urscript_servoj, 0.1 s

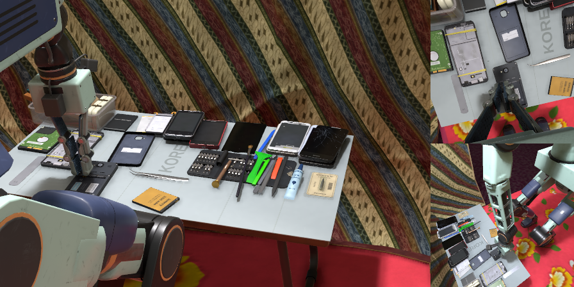R joints -1 83 15 99 74 -20 106, 432 92 33, 7 -6 -100, 5 -100 6, 9. Torso joints 164. Camera -516 -461 644, 84 26 -48, 28 -96 -2
servoj([-0.0152, 1.4502, 0.2684, 1.7227, 1.2874, -0.3423, 1.8452])
rq_move(238)
set_torso([0.164])

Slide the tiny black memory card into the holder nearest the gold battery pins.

servoj([0.0383, 1.4509, 0.2784, 1.7314, 1.2225, -0.2977, 1.8602])
